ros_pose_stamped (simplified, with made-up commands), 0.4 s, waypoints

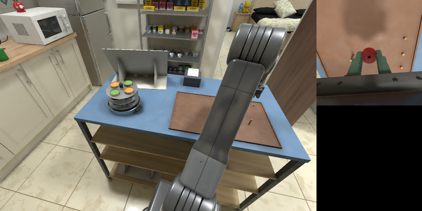R 642 -177 107, 0 0 -100, 99 16 0, 28. Base. Camera -89 30 616, 70 28 -66, 37 -93 0
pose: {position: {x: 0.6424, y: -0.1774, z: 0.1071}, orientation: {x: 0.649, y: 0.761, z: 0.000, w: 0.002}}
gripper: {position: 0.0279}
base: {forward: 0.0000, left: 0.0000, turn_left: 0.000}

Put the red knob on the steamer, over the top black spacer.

pose: {position: {x: 0.6105, y: -0.0353, z: 0.1424}, orientation: {x: 0.478, y: 0.878, z: -0.001, w: 0.001}}
gripper: {position: 0.0004}
base: {forward: 0.0000, left: -0.0001, turn_left: 0.000}
